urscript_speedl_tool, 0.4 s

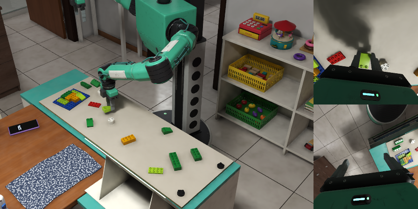R -459 900 2111, 1 100 0, 51 0 -86, 110. L -251 1177 1594, 0 100 -1, 55 -1 -84, 31. Base. Camera 1224, -1 59 81, 100 1 0

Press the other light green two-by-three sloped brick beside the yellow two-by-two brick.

speedl(in_tool([0.000, 0.000, 0.000, 0.00, 0.00, 0.00]), a=5) # right
rq_move(0) # right
speedl(in_tool([-0.126, -0.127, -0.045, 0.00, -0.01, 1.04]), a=5) # left
rq_move(206) # left
set_base([0.000, 0.000, 0.000])
